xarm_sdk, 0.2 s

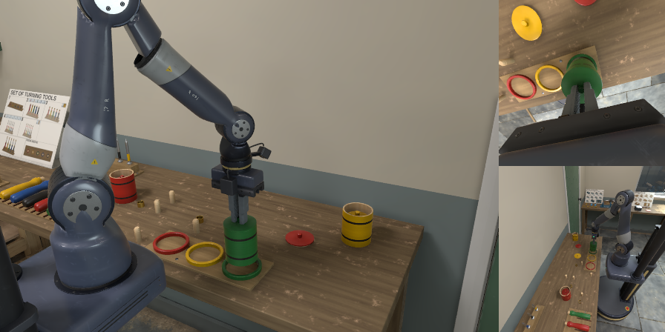R 322 -187 952, 0 0 -100, -1 -100 0, 12. Base. Camera -388 -658 1432, 79 49 -38, 51 -86 -4
arm.set_servo_cartesian([321.5, -187.1, 951.7, -179.8, 0.0, -0.3])
arm.set_gripper_position(89)
base.move(0.0, 0.0, 0.0)

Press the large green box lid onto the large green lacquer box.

arm.set_servo_cartesian([321.2, -186.8, 949.8, -179.8, 0.0, -0.4])
arm.set_gripper_position(0)
base.move(0.0, 0.1, 0.0)
